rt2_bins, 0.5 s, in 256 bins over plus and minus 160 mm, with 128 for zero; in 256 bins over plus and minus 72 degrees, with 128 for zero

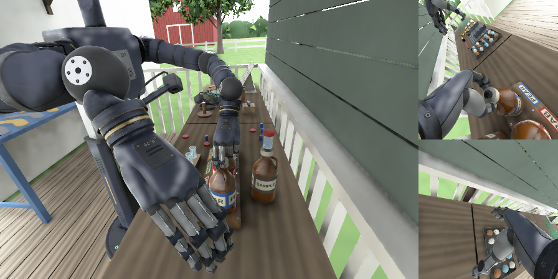R 631 -440 347, 0 0 -100, 95 -30 0, 96, tips 15 -26 115, 21 120 115, 4 120 116, -13 121 113, -28 116 93. L 574 -129 232, -1 0 -100, -17 99 0, 34, tips 15 -23 124, 25 -72 125, 6 -72 125, -10 -41 56, -22 -41 51. Base. Camera 752 -597 583, -37 80 -48, 92 39 -6

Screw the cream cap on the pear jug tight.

0 128 128 128 128 128 128 0 128 128 128 128 128 128 128 128 128 128 128 128 128 128 128 128 128 128 128 128 78 202 126 152 138 130 115 131 129 117 132 128 128 128 128 128 128 128 128 128
